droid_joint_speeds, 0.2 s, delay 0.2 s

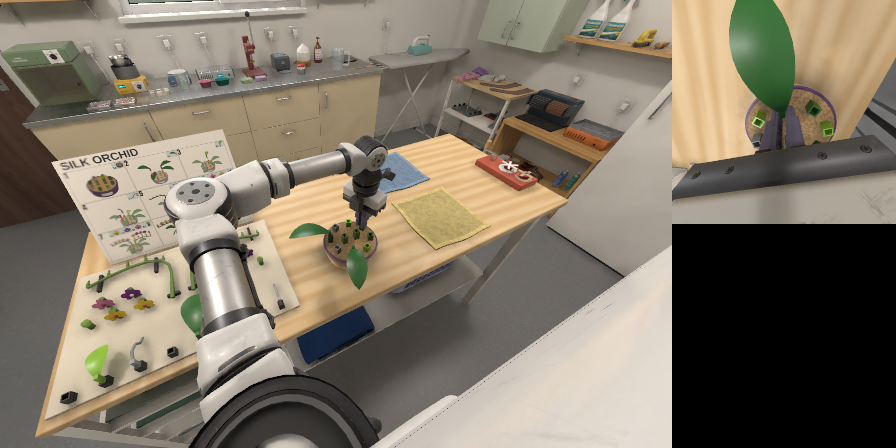R joints -9 97 93 95 84 86 -18, 666 -331 90, 0 0 -100, -92 -38 -1, 7. Torso joints 664. Base. Camera 242 -36 607, 62 -31 -72, -45 -89 0

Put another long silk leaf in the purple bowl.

[0.00, 0.00, 0.00, 0.01, 0.00, 0.00, 0.00, 0.78, 0.000, 0.000, 0.000, 0.00]
